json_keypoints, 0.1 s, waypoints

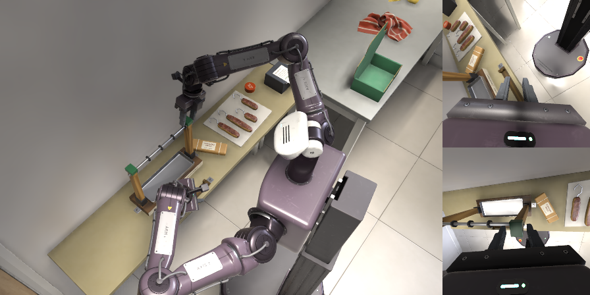R 522 -104 1085, 6 22 -97, -17 -96 -23, 44. L 354 85 953, -11 -56 -82, -62 68 -38, 26. Base. Camera -26 623 2230, 27 -49 -83, -86 -51 2
{"right": {"points": [515.3, -130.4, 1201.7, 527.3, -73.2, 1092.1, 516.5, -135.0, 1077.6]}, "left": {"points": [366.8, 151.7, 1052.2, 339.6, 100.6, 944.5, 368.3, 69.0, 962.2]}, "base": [0.0, 0.0, 0.000]}

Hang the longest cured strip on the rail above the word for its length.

{"right": {"points": [514.2, -130.2, 1202.9, 526.8, -73.4, 1093.2, 516.1, -135.2, 1078.8]}, "left": {"points": [366.5, 151.9, 1052.3, 339.3, 100.9, 944.5, 368.0, 69.3, 962.2]}, "base": [-0.2, -0.3, -0.001]}
